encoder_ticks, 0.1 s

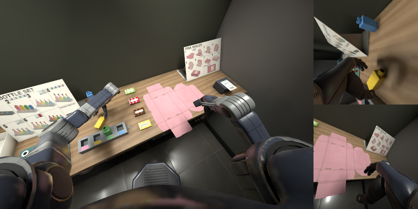R joints 85 47 -84 135 32 -97 41, 379 -271 236, -1 0 -100, 98 -21 -1, 68, tips 15 5 125, 24 88 125, 6 89 125, -10 41 66, -21 39 60. L joints 34 56 -81 57 21 -109 78, 486 360 76, -52 16 -84, -36 -93 4, 68, tips 15 -5 124, 24 -88 125, 6 -89 125, -10 -41 66, -21 -39 59. Torso joints 721. Base. Camera 106 -6 711, 57 -4 -82, -7 -100 0
3010,2581,1098,3580,2410,950,2509,68,15,5,125,24,88,125,6,89,125,-10,41,66,-21,39,60,2430,2683,1130,2702,2284,809,2941,68,15,-5,124,24,-88,125,6,-89,125,-10,-41,66,-21,-39,59,721,0,0,2048

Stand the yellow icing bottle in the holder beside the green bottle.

3011,2581,1097,3581,2410,950,2509,68,15,6,124,24,89,125,6,89,125,-10,41,66,-21,39,60,2377,2677,1141,2615,2277,814,2973,68,15,-5,124,24,-88,125,6,-89,125,-10,-41,66,-21,-39,59,721,0,0,2048
